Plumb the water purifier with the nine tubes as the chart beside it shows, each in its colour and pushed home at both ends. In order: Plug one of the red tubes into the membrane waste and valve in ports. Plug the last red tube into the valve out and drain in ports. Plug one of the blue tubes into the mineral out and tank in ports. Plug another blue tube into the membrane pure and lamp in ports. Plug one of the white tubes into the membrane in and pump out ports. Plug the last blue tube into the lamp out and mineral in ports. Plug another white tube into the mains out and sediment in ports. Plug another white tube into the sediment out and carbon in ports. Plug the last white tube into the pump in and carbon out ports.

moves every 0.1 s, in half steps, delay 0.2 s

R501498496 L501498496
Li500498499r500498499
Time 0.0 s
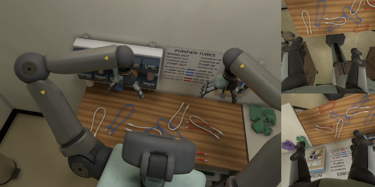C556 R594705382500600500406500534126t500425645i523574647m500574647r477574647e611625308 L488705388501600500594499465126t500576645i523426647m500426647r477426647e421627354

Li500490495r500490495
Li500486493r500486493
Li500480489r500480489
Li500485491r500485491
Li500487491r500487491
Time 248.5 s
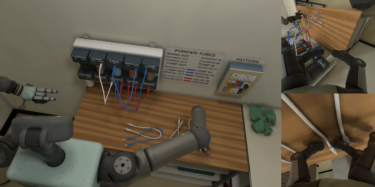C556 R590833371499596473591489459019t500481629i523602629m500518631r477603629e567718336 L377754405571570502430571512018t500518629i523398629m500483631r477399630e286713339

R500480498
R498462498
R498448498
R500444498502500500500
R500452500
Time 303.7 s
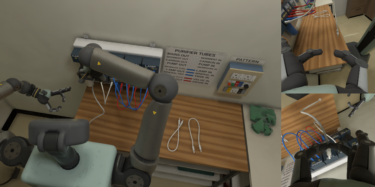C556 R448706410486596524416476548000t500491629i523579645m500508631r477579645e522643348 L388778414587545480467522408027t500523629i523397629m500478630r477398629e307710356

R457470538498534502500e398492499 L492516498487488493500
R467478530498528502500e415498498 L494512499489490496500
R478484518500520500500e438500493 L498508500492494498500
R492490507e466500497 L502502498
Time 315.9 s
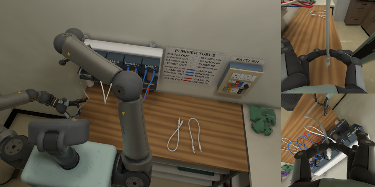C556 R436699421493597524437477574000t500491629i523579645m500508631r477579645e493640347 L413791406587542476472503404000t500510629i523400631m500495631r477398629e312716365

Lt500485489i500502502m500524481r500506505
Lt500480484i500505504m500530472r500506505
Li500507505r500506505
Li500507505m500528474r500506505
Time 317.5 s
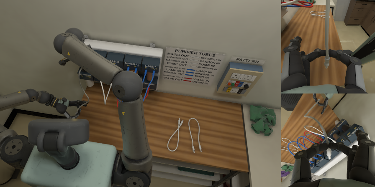C556 R436699421493597524437477574000t500491629i523579645m500508631r477579645e493640347 L413791406587542476472503404000t500509628i523423646m500497629r477425646e312716365

Lt500518501i500483489m500478502r500473485
Li500481486
Lt500509501i500488491m500489501r500487490
Li500492494
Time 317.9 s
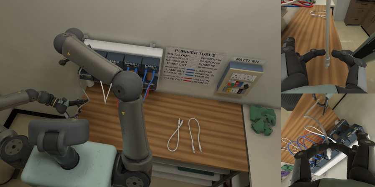C556 R436699421493597524437477574000t500491629i523579645m500508631r477579645e493640347 L413791406587542476472503404020t500520628i523408637m500482630r477406636e312716365

Lt500501501m500500501
L498496498t500499501m500501500r500496496
L485490503r500497498
L468482508m500501500
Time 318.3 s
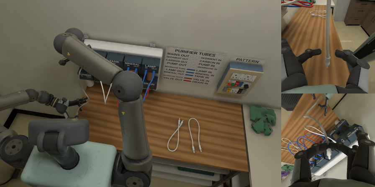C556 R436699421493597524437477574000t500491629i523579645m500508631r477579645e493640347 L412791406587542476472503404033t500526628i523398629m500476631r477401632e312716365

L457478511t500499500m500501500r500497497
L453476511498500500500
L461478510t500499500m500501500
L472484506m500501500
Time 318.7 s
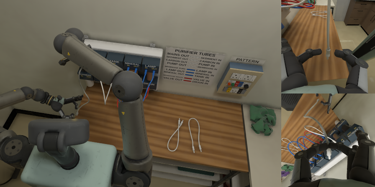C556 R436699421493597524437477574000t500491629i523579645m500508631r477579645e493640347 L405787408588542476473503404030t500525629i523398630m500477631r477398630e310715362

L487492501t500499500
L498496500
hold
hold
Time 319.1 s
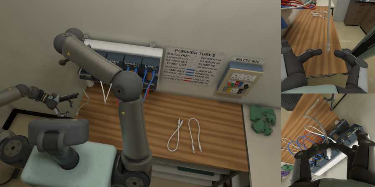C556 R436699421493597524437477574000t500491629i523579645m500508631r477579645e493640347 L399785409588542476473502404029t500524629i523398630m500478631r477397629e309714360

L516506493500500498500
L526512491
L520510492
hold
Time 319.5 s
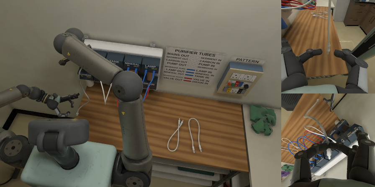C556 R436699421493597524437477574000t500491629i523579645m500508631r477579645e493640347 L401786409588541476472502404029t500524629i523398630m500478631r477397629e309714360

hold
hold
hold
L520504492498500500500
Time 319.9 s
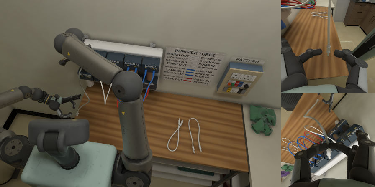C556 R436699421493597524437477574000t500491629i523579645m500508631r477579645e493640347 L403787409588541476473503404029t500524629i523398630m500478631r477397629e310715361

L538510485
L538512485
L529510490500498500500t500499500m500502500
L520506492m500502499
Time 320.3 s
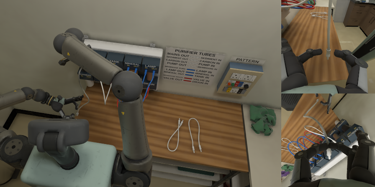C556 R436699421493597524437477574000t500491629i523579645m500508631r477579645e493640347 L408788407588541475472502404029t500524629i523398630m500478631r477397629e310716362

L514502493t500495498i500502501m500509496r500504503e504500509
Lt500498500i500499499m500501500r500500501e505494507
L503500496t500496498i500500499m500505498r500501501
Lt500500501i500496496m500497502r500498498
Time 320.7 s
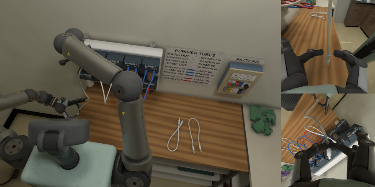C556 R436699421493597524437477574000t500491629i523579645m500508631r477579645e493640347 L411790406588541476473501404021t500522628i523400632m500483629r477399631e311717364

Li500497497m500500502
L500498498t500497501m500503502
Lt500495500
Lt500495500m500505500
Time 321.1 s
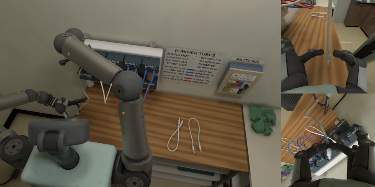C556 R436699421493597524437477574000t500491629i523579645m500508631r477579645e493640347 L411790406588541476473502404021t500521629i523401633m500482630r477398629e312716364

Lt500495500m500505500
Lm500505500
Lt500497500m500505500
Lt500496500m500505500
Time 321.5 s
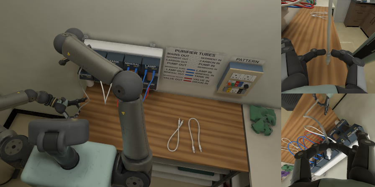C556 R436699421493597524437477574000t500491629i523579645m500508631r477579645e493640347 L411790406588541476473502404010t500516629i523401633m500488631r477398629e312716364

Lt500496500m500505500
Lt500494496i500498498m500510494r500501501
Lt500489493i500501501m500518488r500503503
Lt500487491i500504503m500520485r500506505
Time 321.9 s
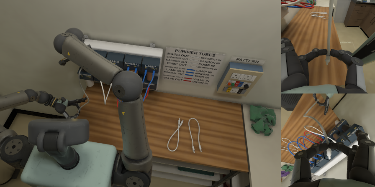C556 R436699421493597524437477574000t500491629i523579645m500508631r477579645e493640347 L411790406588541476473502404004t500513630i523401633m500491632r477398629e312716364

Lt500489494i500506504m500517489r500506505
Lt500490494i500506504m500516490r500506505
Li500507504r500506505
Li500507504r500507505
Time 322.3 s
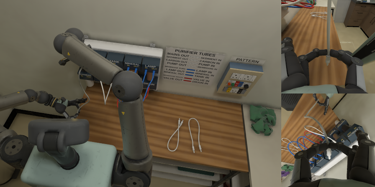C556 R436699421493597524437477574000t500491629i523579645m500508631r477579645e493640347 L411790406588541476473502404002t500512629i523407637m500493630r477403634e312716364

Li500507504r500507504
Li500507504r500507504
Li500507504r500507504
Li500506503r500507504
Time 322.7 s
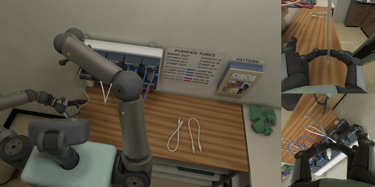C556 R436699421493597524437477574000t500491629i523579645m500508631r477579645e493640347 L411790406588541476473502404002t500512629i523415641m500493630r477411639e312716364

Lr500507504
Li500503501r500506503
hold
hold
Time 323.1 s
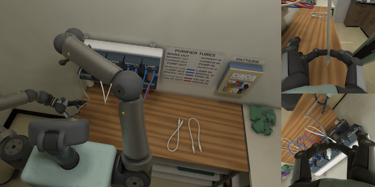C556 R436699421493597524437477574000t500491629i523579645m500508631r477579645e493640347 L411790406588541476473502404002t500512629i523421645m500493630r477419644e312716364

B500503500
B500513500
B500526500
B500538501
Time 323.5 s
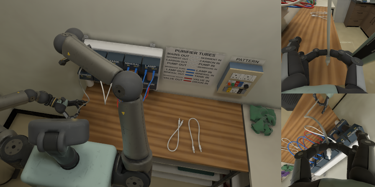C556 R436698421493597524437477574000t500491629i523579645m500508631r477579645e493640347 L411790406588541476473502404002t500512629i523423645m500493630r477422645e311716364

B500546501
B500550501
B500549501
B500544501
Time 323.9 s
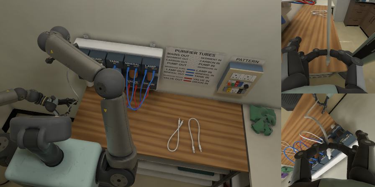C556 R418699424493597524437477574000t500491629i523579645m500508631r477579645e478640349 L393790409588541476473502404002t500512629i523423645m500493630r477422645e296716366

B500534500
B500522500
B500509500
hold
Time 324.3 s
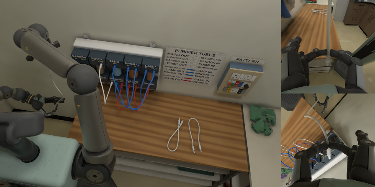C556 R399699427493597524437477574000t500491629i523579645m500508631r477579645e459640352 L374790412588540476474502404002t500512629i523423645m500493630r477422645e277716369

hold
hold
hold
hold
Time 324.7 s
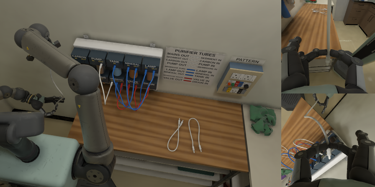C556 R400698427492597525437476574000t500491629i523579645m500508631r477579645e458640353 L376790412588541476473502404002t500512629i523423645m500493630r477422645e275716370

hold
hold
hold
hold
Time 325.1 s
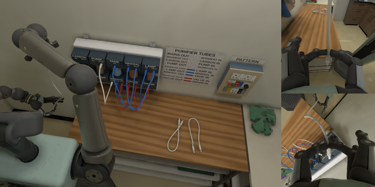C556 R398699427493597524437477574000t500491629i523579645m500508631r477579645e456640353 L374790412588540477474502404002t500512629i523423645m500493630r477422645e275716369

hold
hold
R509518496498496498500 L500496498508506502500
R519538496499492496500 L502494498517512506500
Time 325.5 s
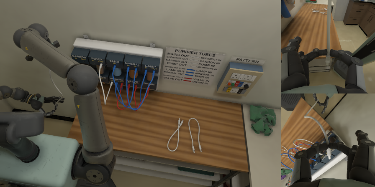C556 R399699427493597524437477574000t500491629i523579645m500508631r477579645e457640353 L375790412588541476473502404002t500512629i523423645m500493630r477422645e275716370

R529554496497488493500 L506490499523516507500
R535564497498484491500 L508488500529520508500
R535570497498482491500 L506488501531522509500
R534570495498484491500e520514521 L505488503531522509500
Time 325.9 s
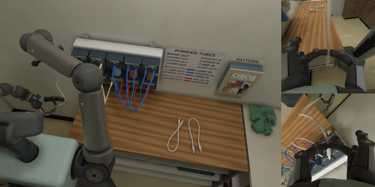C556 R403708427496597522431481569000t500491629i523579645m500508631r477579645e461641355 L375789412584547474464513408002t500512629i523423645m500493630r477422645e276714371

R532568494496484489500 L505488505531520509500
R532568494498484489500 L505488505531520509500
R534570495498484491500 L507488508531522509500
R536570495496484491500 L508488510531522509500
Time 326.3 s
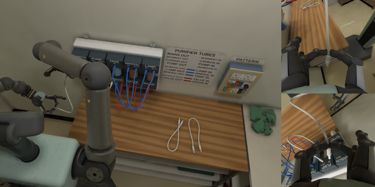C556 R410724427501598520421488560000t500491629i523579645m500508631r477579645e466644360 L376787413577559474449531420002t500512629i523423645m500493630r477422645e277710374

R537570498496484491500 L508488512531522509500
R535570497498484489500e504520519 L508488512531520509500e517472518
R534570495498484489500e500518518 L507488514531520509500
R532570494498482491500e500522520 L507488514531522509500
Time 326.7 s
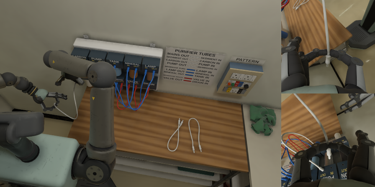C556 R418740427505598518414496550000t500491629i523579645m500508631r477579645e470649365 L377785416568569477435544439002t500512629i523423645m500493630r477422645e280705377

R534570495498482491500 L509490516531522509500
R536570495498484489500 L510490520531520509500
R533570497498484489500 L510488520529520508500
R533570497498484491500 L510488520531522509500
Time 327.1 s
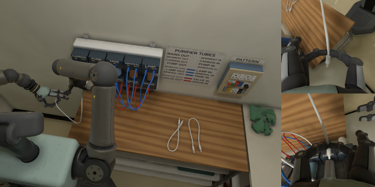C556 R425756426511598517408504538000t500491629i523579645m500508631r477579645e471653369 L378783420560578484423552462002t500512629i523423645m500493630r477422645e283700380

R535570497496484491500e493530525 L510488522531522509500
R535568501498484491500e491532525 L509488524531520509500
R533562517500486492500e499548533 L509490526531520509500
R532556533498488491500e510566541 L510490529531520509500
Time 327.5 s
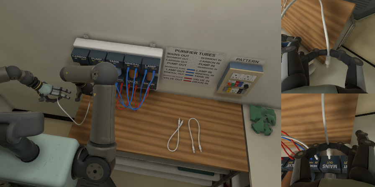C556 R433772427516597516404512526000t500491629i523579645m500508631r477579645e471660374 L380781426553584494416552487002t500512629i523423645m500493630r477422645e287695383

R528540553499492494500e512570539 L512488531531520509500
R523524564500494498500e508562532 L512490531529520508500e514498513
R518510553e497544522 L507492524523516507500e510506510
R509502535e495532515 L505494513516512503500
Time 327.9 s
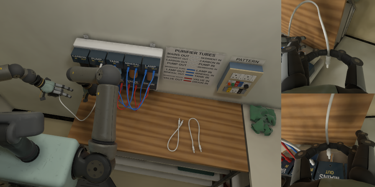C556 R439783436520597516403517519000t500491629i523579645m500508631r477579645e472672381 L381779433547588506412547512002t500512629i523423645m500493630r477422645e290691385

R503498517e498522510 L503494505510506502500
Re501518506
R502498498
hold
